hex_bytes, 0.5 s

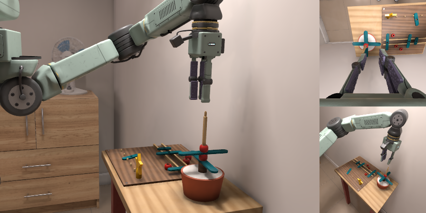R 107 108 780, 0 100 0, -27 0 96, 34. Base. Camera 353, 0 18 98, 100 -3 0

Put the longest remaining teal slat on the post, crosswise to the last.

7E8B1BC5E7F18037AECB0800800800
